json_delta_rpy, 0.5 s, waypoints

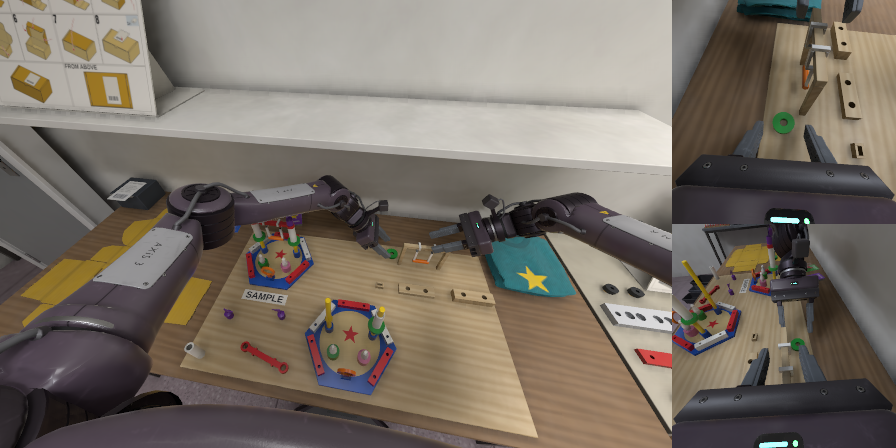R 564 -199 136, 0 84 -54, 100 0 0, 42. L 597 -77 48, 0 -67 -74, -100 0 0, 58. Base. Camera 136 11 621, 68 11 -73, 16 -99 0

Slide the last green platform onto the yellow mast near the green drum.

{"right": {"position": {"x": 0.3, "y": -0.6, "z": -0.2}}, "left": {"position": {"x": 6.9, "y": -4.6, "z": -0.2}, "rotation": {"roll": 0.0, "pitch": 0.3, "yaw": -14.9}}, "base": {"forward": 0.1, "left": 0.0, "turn_left": 0.0}}
